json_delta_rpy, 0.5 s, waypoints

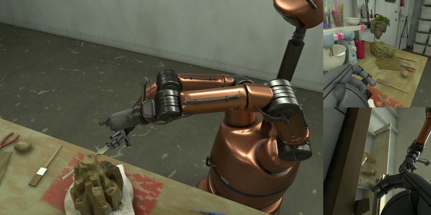R 645 -162 903, 90 43 1, -33 68 65, 43, tips 12 12 104, 20 67 105, 5 67 105, -8 34 55. L 623 -27 1178, 15 -75 -64, -98 -20 0, 26, tips 14 -13 90, 13 -66 91, 5 -37 62, -8 -34 55. Camera 709 615 1790, -27 -69 -67, -93 37 -1

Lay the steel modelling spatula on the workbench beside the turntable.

{"right": {"position": {"x": 4.5, "y": 0.6, "z": 0.0}, "rotation": {"roll": 19.5, "pitch": 8.2, "yaw": 1.5}, "thumb": {"thumb_x": -0.1, "thumb_y": 0.1, "thumb_z": 0.0}, "index": {"index_x": -0.2, "index_y": 0.6, "index_z": 0.0}, "middle": {"middle_x": 0.2, "middle_y": -0.3, "middle_z": -0.1}, "ring": {"ring_x": 0.0, "ring_y": 0.0, "ring_z": 0.1}}, "left": {"position": {"x": 0.6, "y": -0.5, "z": 0.0}, "rotation": {"roll": -0.2, "pitch": 0.2, "yaw": -0.6}, "thumb": {"thumb_x": -1.0, "thumb_y": 1.4, "thumb_z": 0.3}, "index": {"index_x": -0.4, "index_y": 0.0, "index_z": -0.1}, "middle": {"middle_x": 0.0, "middle_y": 0.7, "middle_z": 0.3}, "ring": {"ring_x": 0.0, "ring_y": 0.0, "ring_z": 0.1}}}
